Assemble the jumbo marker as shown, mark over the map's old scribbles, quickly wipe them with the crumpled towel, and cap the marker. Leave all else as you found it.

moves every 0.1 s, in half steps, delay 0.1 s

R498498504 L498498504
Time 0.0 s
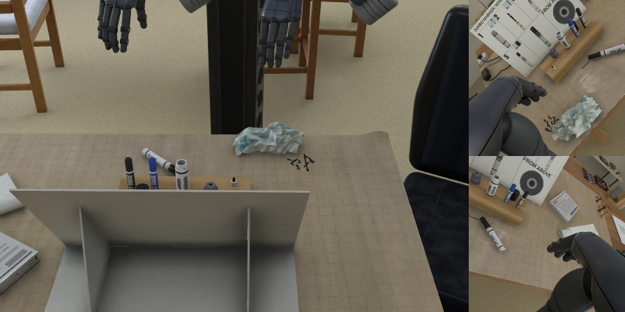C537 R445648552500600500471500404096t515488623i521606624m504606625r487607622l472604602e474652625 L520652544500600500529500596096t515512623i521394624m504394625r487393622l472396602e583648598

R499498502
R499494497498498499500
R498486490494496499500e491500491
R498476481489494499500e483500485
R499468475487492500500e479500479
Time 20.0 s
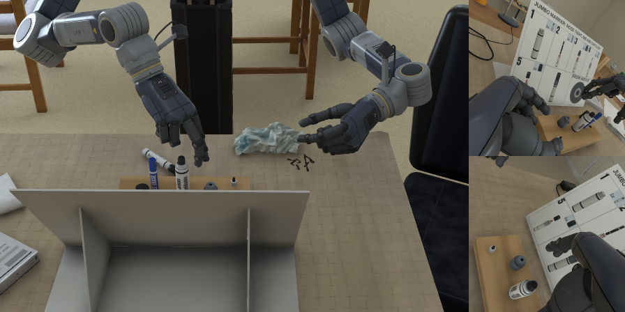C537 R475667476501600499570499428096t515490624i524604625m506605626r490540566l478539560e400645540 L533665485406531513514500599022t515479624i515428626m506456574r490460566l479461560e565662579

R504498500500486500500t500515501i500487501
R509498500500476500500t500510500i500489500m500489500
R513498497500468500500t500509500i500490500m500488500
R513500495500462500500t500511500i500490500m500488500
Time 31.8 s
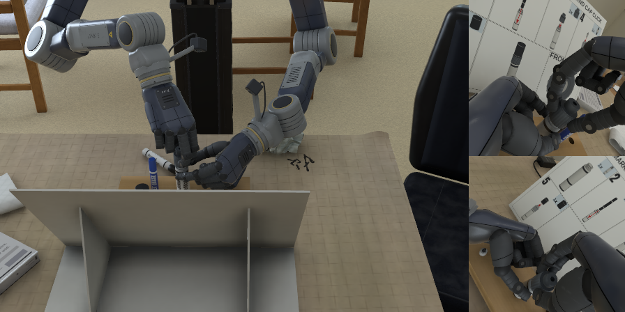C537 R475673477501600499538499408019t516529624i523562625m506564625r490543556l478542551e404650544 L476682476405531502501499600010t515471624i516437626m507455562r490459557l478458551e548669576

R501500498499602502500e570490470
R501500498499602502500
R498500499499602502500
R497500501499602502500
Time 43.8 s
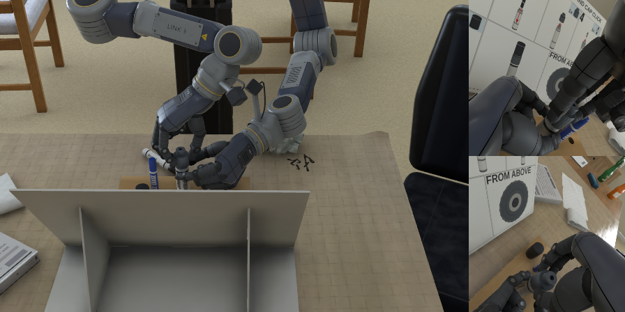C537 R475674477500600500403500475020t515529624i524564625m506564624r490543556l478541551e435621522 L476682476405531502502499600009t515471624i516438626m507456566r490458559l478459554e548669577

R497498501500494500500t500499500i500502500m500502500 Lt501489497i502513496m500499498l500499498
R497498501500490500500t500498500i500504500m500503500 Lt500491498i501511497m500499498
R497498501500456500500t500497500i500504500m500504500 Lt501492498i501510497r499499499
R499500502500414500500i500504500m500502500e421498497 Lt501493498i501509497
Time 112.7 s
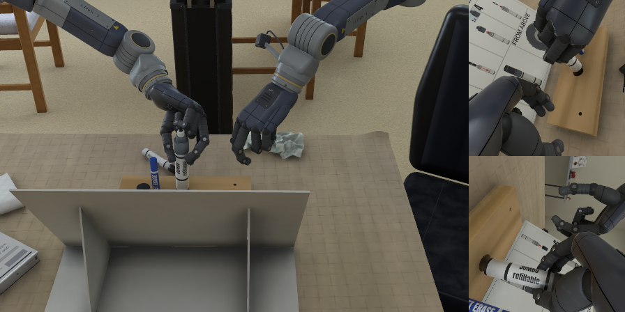C537 R476673475493555417599497489017t515530624i524562626m506561625r490542558l478541552e386604528 L510674481499600500578500563041t515481624i524426625m506425625r490460566l478460559e589615548

Rt501507498 L499500502500500500500
R497504505493500496500i499494498m500500499
R497508510486500493500t501506499r500500501l501500501
R497510512484500492500 L498498504
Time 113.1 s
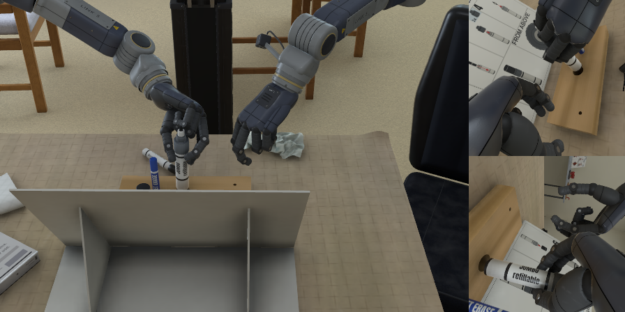C537 R476673475493554416599495489017t515530624i524562626m506561625r490542557l478541552e385606529 L511674481500600500578500563041t515481624i524426625m506425625r490460566l478460559e589615548

R497510510486500493500t501508498i499493498
R498508508t502509498m500499500
R500506504500500500500r499500499l500500499
R503504499507498504500t502508498
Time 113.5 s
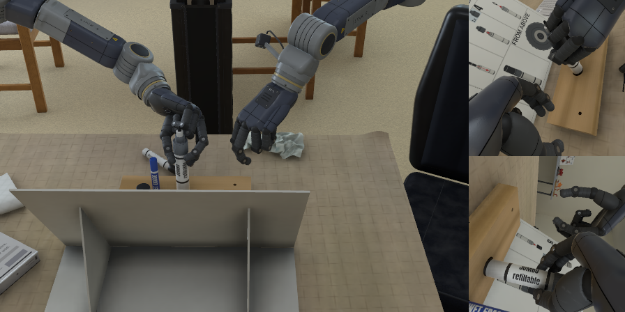C537 R475675477496546411599490490017t515530624i525562626m506561624r490542558l479541552e382617534 L510674481500600500578500563041t515481624i524426625m506425625r490460566l478460559e589615548

R503506495512498503500i498493498
R501510494510500503500
R500516496508502502500t503510497m500498499r500500499
R498526499
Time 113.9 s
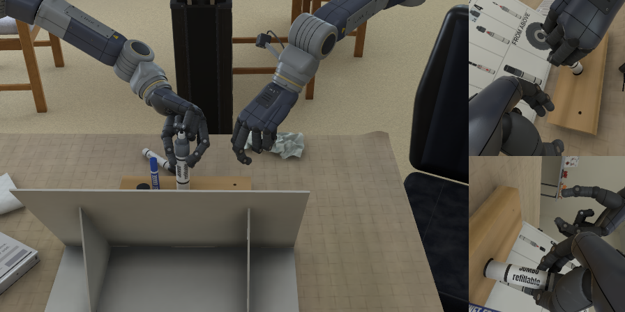C537 R476675476495550414599492490017t515529624i524561626m506561624r490543557l478541552e384613532 L511674481500600500578500563041t515481624i524426625m506425625r490460566l478460559e589615548

R496536500r500500499
R491544500t502511497m500498499
R489550499e502526505
R486550497r500499499
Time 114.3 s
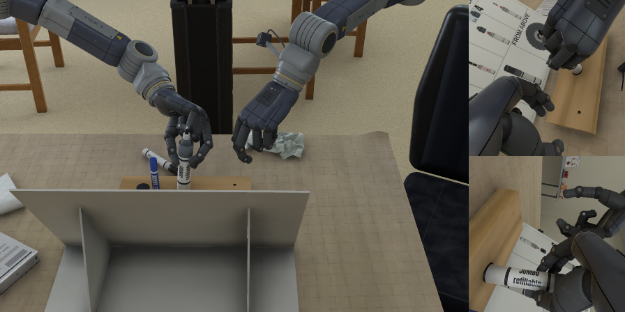C537 R478676476495550414599492490017t512529624i523560625m506560624r490545557l478541552e385614531 L511674482500600500578500563041t515481624i524426625m506425625r490460566l478460559e589615548

hold
hold
R481542493
R481536493
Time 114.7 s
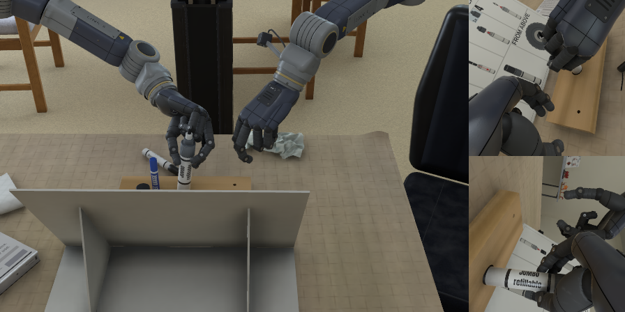C537 R478676477495550414599493490017t511529624i523560625m506560624r490545557l478541552e386613530 L511674482500600500578500563041t515481624i524426625m506425625r490460566l478460559e589615548

R482528496504500500500
R484516497
R487506498t504512497m500497499
R490498497
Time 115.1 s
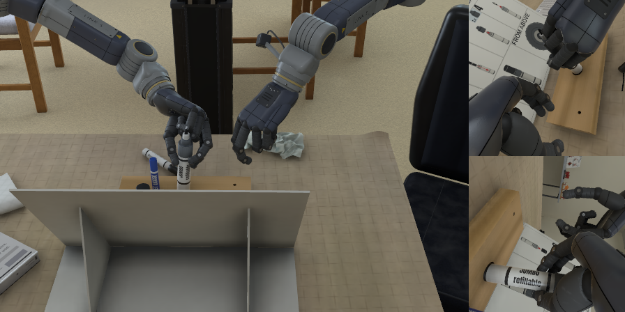C537 R477676476495552415599493490017t512529624i523561625m506561624r490545557l478541551e385612531 L511674481500600500578500563041t515481624i524426625m506425625r490460566l478460559e588615548

R494492499i499493498
R496488503r500499499
Rt501509498i499494498m500499499
Rt500507499
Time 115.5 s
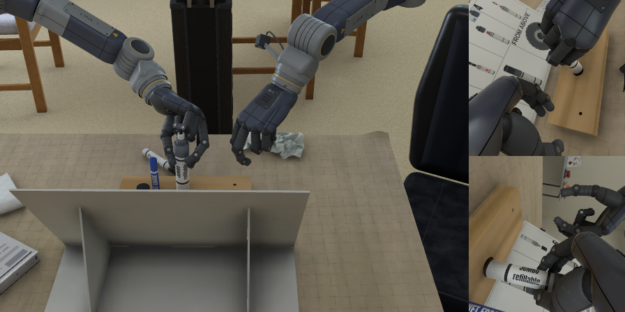C537 R476674475494553415599493489016t514530624i524561626m506560624r490544556l478541551e384610531 L510674481500600500578500563041t515481624i524426625m506425625r490460566l478460559e589615548

Ri499495499m499500500
Rt500508498m500499500
hold
R505500503499500506500t500507498m500499500r500499500
